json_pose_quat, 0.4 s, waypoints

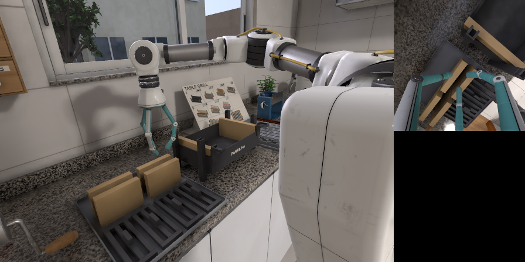R 547 27 137, 0 0 -100, -97 -26 0, 41, tips 0 -27 200, 23 13 199, -23 13 200. Base. Camera -32 274 421, 77 -54 -35, -59 -80 -7
{"arm": {"position": [0.547, 0.027, 0.137], "rotation": [0.000, 0.792, -0.610, -0.001], "gripper": 0.041, "thumb": [0.000, -0.027, 0.200], "index": [0.023, 0.013, 0.199], "middle": [-0.023, 0.013, 0.200]}, "base": [0.000, 0.000, 0.000]}

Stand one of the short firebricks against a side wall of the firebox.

{"arm": {"position": [0.548, 0.047, 0.120], "rotation": [0.000, 0.757, -0.654, -0.002], "index": [0.023, 0.014, 0.199], "middle": [-0.024, 0.013, 0.200]}}
